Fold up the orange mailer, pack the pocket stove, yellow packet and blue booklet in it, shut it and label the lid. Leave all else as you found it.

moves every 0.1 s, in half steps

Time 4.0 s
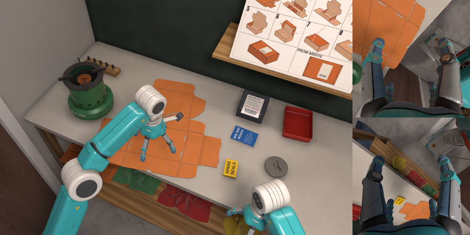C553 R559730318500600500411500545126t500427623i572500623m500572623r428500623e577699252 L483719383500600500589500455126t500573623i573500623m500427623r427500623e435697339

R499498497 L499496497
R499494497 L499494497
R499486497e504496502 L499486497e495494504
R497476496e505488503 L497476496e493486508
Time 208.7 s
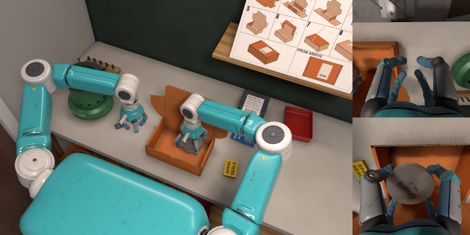C553 R517751405500600501466500594083t500449623i549500623m500545623r452500623e569680358 L461740415500600500406500465034t500523623i520500624m500476624r482500624e389683421

Ri474499496r526499496 Lt500494500i494500500m500506500r506500500
Ri474499496r525499496 Lt500494499i494500499m500506499r506500499
Ri474499496r525499495 Lt500494499i493500499m500506499r506500499
Ri474499496r526499495 Lt500495500i494500500m500506500
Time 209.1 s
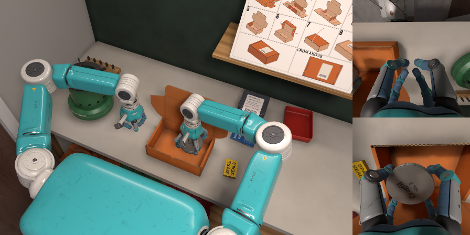C553 R517751405500600501466500594083t500449623i549500623m500545623r452500623e569680358 L461740415500600500406500465020t500516623i514500623m500483623r488500623e389683421

Ri474499496r526499495 Lt500496500i495500500m500505500r503500500
Ri474499496r525499496 Lt500496500m500505500
Ri474499496r525499496 Lr501500500
Ri474499496r525499496 Lt500496498i493500496m500507497r507500497
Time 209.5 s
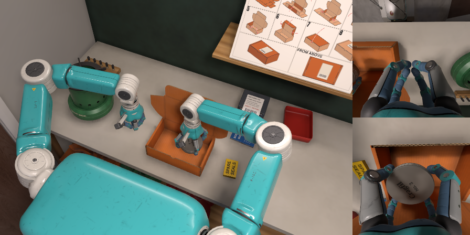C553 R517751405500600501466500594083t500449623i549500623m500545623r452500623e569680358 L461740415500600500406500465009t500511623i509500623m500488623r491500623e389683421

R498514499500498500500i474499496r525499495 Lt500499500i498500499m500502499r502500499
R497550501i474499496r525499495 Lt500495497i491500495m500509495r509500495
R499576502500498500500i474498496r525498496e493540510 Lt500494497i490500495m500510495r510500495
R498580499i474498496r525498496 Lt500501500i501500500m500499500r499500500
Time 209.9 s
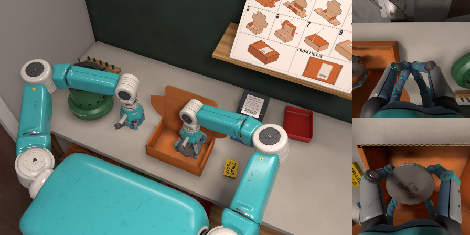C553 R517761406500600500465500594083t500449623i549500623m500545623r452500623e568686360 L461740415500600500406500465004t500509622i506500622m500492622r494500622e389683421

R498566499i474498496r525498496 Lt500499500i498500499m500502499r502500499
R499544497i474498496r525498496 Lm500503499
R501522498t500509500i485499499m500486499r514499499
R499508497t500501500i499500500m500499500r501500500
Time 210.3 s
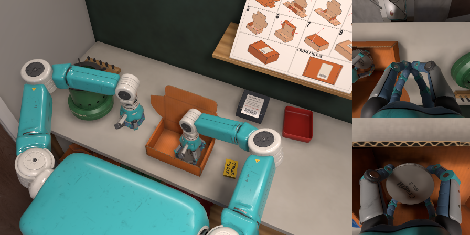C553 R517772406500600500465500594083t500449623i549500623m500546623r452500623e566692361 L461740415500600500406500465005t500509622i506500622m500491622r494500622e389682421

Rt500499500i501500500m500501500r499500500 Lt500498499
Rt500497500i503500500m500502500r498500500
Rt500496500i503500500m500503500r497500500
Rt500493500i507500500m500510500r493500500
Rt500497500i506500500
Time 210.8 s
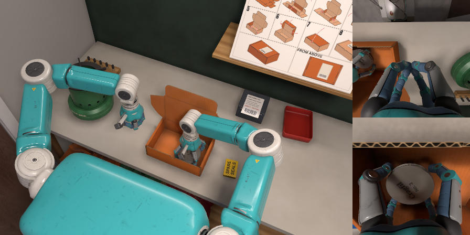C553 R517773406500600500465500594094t500443623i553500623m500551623r447500623e566693361 L461740415500600500406500465005t500509622i506500622m500491622r494500622e389682421

Ri504500500
hold
Rm500501500
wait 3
R500478500
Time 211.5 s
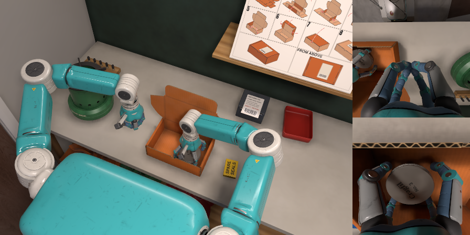C553 R517772406500600500465500594101t500443623i557500623m500557623r443500623e566693361 L461740415500600500406500465005t500509622i506500622m500491622r494500622e389682421

R499458497
R498440495
R498430495
R497422494e505450491
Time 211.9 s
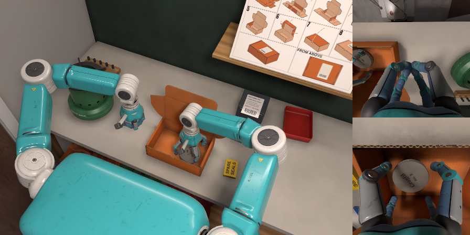C553 R516761405500600501465499594101t500443623i557500623m500557623r443500623e568686359 L461740415500600500406500465005t500509622i506500622m500491622r494500622e389682421

R504428489500502500500t500501500i499500500m500499500r501500500
R533450464500514500500t500505501i493500501m500493501r507500501 L498496499
R566474441500528500500t500501500i499500500m500499500r501500500
R584488429500532500500t500504500i494500500m500494500r505500500
